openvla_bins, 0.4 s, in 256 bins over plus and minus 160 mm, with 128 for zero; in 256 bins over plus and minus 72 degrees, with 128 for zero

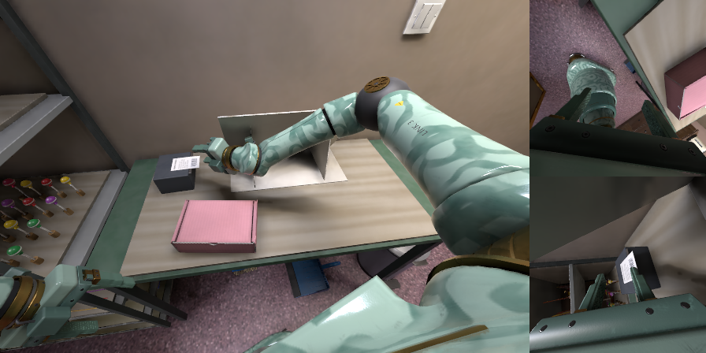R -195 -69 609, -81 -13 57, 40 58 71, 44. L -313 257 391, 42 51 75, 61 -77 19, 90. Base. Head -27 47. Camera 541, 0 -68 -74

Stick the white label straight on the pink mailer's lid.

128 127 129 128 128 127 102 128 128 128 128 128 128 208 128 128 128 128 128
